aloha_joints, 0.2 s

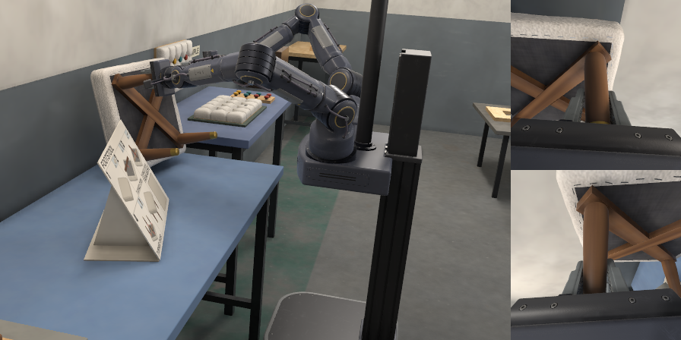R joints 28 41 44 108 -16 -27 63, 631 -69 369, 85 51 -15, -20 5 -98, 32. L joints 42 50 58 92 -65 -4 -85, 686 153 366, 81 -54 -20, 21 -5 98, 34. Torso joints 579. Base. Camera -107 1960 734, 21 -92 -32, -97 -24 6
[0.741, 0.866, 1.008, 1.611, -1.132, -0.064, -1.486, 0.30, 0.480, 0.707, 0.769, 1.891, -0.274, -0.465, 1.096, 0.29, 0.579, 0.000, 0.000, 0.000]

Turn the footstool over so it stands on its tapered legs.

[0.677, 0.872, 0.877, 1.628, -1.067, -0.262, -1.569, 0.17, 0.531, 0.771, 0.775, 1.915, -0.380, -0.576, 1.064, 0.17, 0.580, 0.000, 0.000, 0.000]
